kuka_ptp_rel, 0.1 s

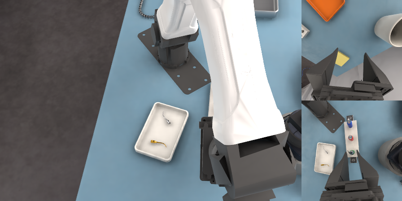R joints 72 26 103 82 82 14, 91 -96 899, -29 -44 -85, -82 57 -1, 28. L joints 1 26 75 80 91 1, 397 296 959, -3 2 -100, 0 100 2, 75. Camera 334 140 1470, -24 -50 -83, -85 52 -7

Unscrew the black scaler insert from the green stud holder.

R: PTP_REL {A1 -3.96, A2 -2.64, A3 3.02, A4 -1.99, A5 -2.92, A6 5.74}
